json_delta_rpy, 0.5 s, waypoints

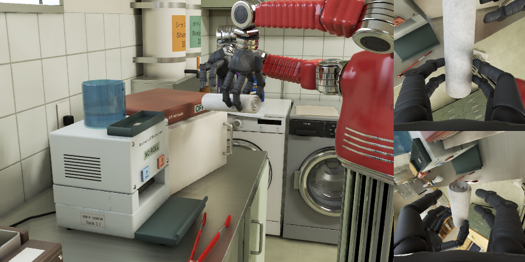R 440 -301 318, 54 52 -66, -71 -14 -69, 63, tips 18 -40 147, 18 39 146, -18 39 146, -18 -39 146. L 430 -180 309, -5 -16 -99, -96 -27 9, 48, tips 19 32 146, 18 -32 146, -18 -33 146, -18 31 146. Camera 1122 782 527, -48 -84 -25, -87 50 0

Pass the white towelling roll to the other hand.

{"right": {"position": {"x": 15.5, "y": 14.9, "z": -18.6}, "rotation": {"roll": 0.4, "pitch": 0.1, "yaw": 0.0}, "grip": 0.52, "thumb": {"thumb_x": 0.0, "thumb_y": -1.5, "thumb_z": -0.2}, "index": {"index_x": 0.0, "index_y": 2.5, "index_z": -0.3}, "middle": {"middle_x": 0.0, "middle_y": 2.5, "middle_z": -0.3}, "ring": {"ring_x": 0.0, "ring_y": -2.5, "ring_z": -0.3}}, "left": {"position": {"x": -0.2, "y": 0.2, "z": 0.8}, "rotation": {"roll": -0.1, "pitch": 0.0, "yaw": 0.0}, "grip": 0.26, "thumb": {"thumb_x": -0.1, "thumb_y": -25.1, "thumb_z": -9.0}, "index": {"index_x": 0.0, "index_y": 36.0, "index_z": -13.5}, "middle": {"middle_x": 0.0, "middle_y": 38.1, "middle_z": -14.4}, "ring": {"ring_x": 0.0, "ring_y": -34.1, "ring_z": -12.9}}}
